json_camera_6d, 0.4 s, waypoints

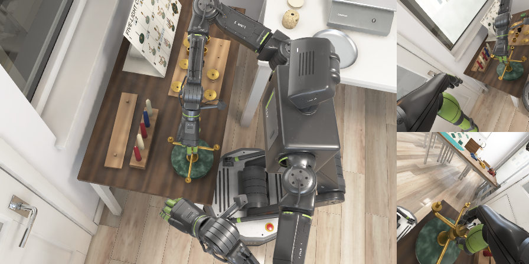R -21 49 1398, -4 42 91, -10 90 -42, 25, tips 16 26 124, 24 68 125, 7 65 125, -10 43 56, -22 41 51. L -28 236 1043, -5 40 91, 76 61 -23, 96, tips 15 12 123, 21 -106 124, 4 -106 125, -13 -107 122, -28 -104 102. Base. Camera 1448, 5 -41 -91
{"right": {"position": [-0.021, 0.049, 1.398], "rotation": [0.994, 0.108, -0.009, -0.102, 0.901, -0.422], "gripper": 0.025, "thumb": [0.016, 0.026, 0.124], "index": [0.024, 0.068, 0.125], "middle": [0.007, 0.065, 0.125], "ring": [-0.010, 0.043, 0.056], "little": [-0.022, 0.041, 0.051]}, "left": {"position": [-0.028, 0.236, 1.043], "rotation": [0.650, -0.681, 0.336, 0.758, 0.610, -0.230], "gripper": 0.096, "thumb": [0.015, 0.012, 0.123], "index": [0.021, -0.106, 0.124], "middle": [0.004, -0.106, 0.125], "ring": [-0.013, -0.107, 0.122], "little": [-0.028, -0.104, 0.102]}, "base": [0.000, 0.000, 0.000]}

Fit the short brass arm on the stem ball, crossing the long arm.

{"right": {"position": [-0.021, 0.025, 1.349], "rotation": [0.994, 0.108, -0.009, -0.102, 0.901, -0.422], "gripper": 0.046, "thumb": [0.015, 0.017, 0.124], "index": [0.024, 0.077, 0.125], "middle": [0.007, 0.077, 0.125], "ring": [-0.010, 0.041, 0.063], "little": [-0.021, 0.039, 0.057]}, "left": {"position": [-0.028, 0.236, 1.043], "rotation": [0.650, -0.681, 0.337, 0.758, 0.610, -0.230], "gripper": 0.096, "thumb": [0.015, 0.012, 0.123], "index": [0.021, -0.106, 0.124], "middle": [0.004, -0.106, 0.125], "ring": [-0.013, -0.107, 0.122], "little": [-0.028, -0.104, 0.102]}, "base": [0.000, 0.000, 0.000]}
